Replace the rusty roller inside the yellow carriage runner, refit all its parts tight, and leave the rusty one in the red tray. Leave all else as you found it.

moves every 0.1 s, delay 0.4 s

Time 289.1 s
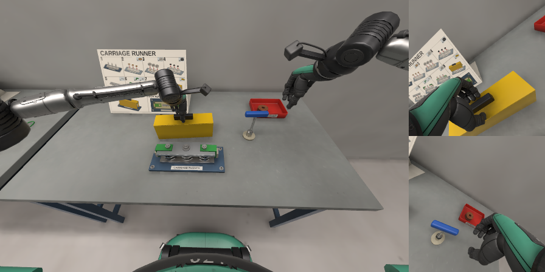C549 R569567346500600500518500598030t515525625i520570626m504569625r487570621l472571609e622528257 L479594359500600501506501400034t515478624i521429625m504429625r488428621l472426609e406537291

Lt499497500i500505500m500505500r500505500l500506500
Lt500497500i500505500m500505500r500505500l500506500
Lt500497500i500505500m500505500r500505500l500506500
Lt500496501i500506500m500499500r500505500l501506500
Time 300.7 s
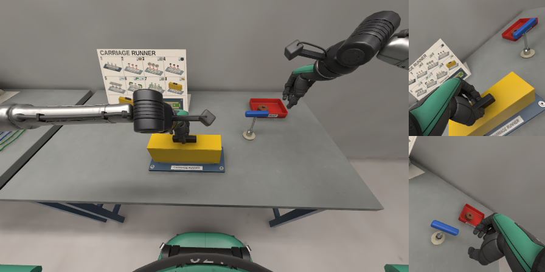C550 R569567346500600500518500598030t515525625i520570626m504569625r487570621l472571609e622527257 L484587324503600502491502400011t516468625i521442626m504442626r487442622l472445609e395536283

hold
L500502499t500478492i499514495m500505498
L500505500t502465483i498521490m500509496r501504499
L500507500t504457475i498526486m500512494r501505498
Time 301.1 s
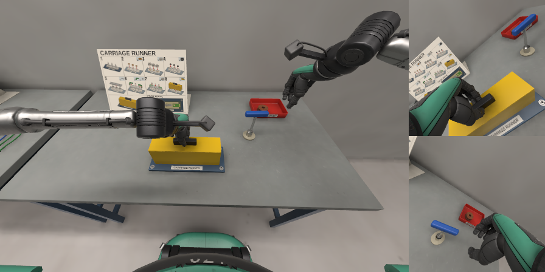C549 R569567346500600500518500598030t515525625i520570626m504569625r487570621l472571609e622528257 L484590324503600502491502400011t516468625i521442626m504442626r487443622l472445609e395536283

L500510500t505457475r501505498
L500513500t505456475i497528487m501513495l501502500
L499514500t506456475i498526488m501513494r501506498
L499514500499500500500
hold
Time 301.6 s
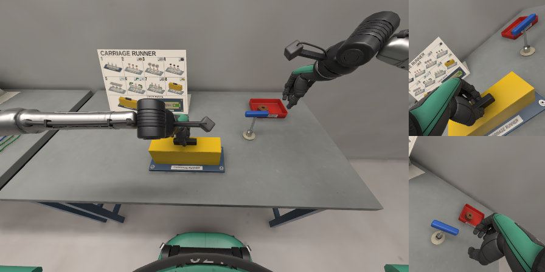C549 R569567346500600500518500598030t515525625i520570626m504569625r487570621l472571609e622528258 L484590324503600503491503400009t516467624i521442625m504442625r488443622l472445609e395537284

hold
L499509500
L499505500
L500500500
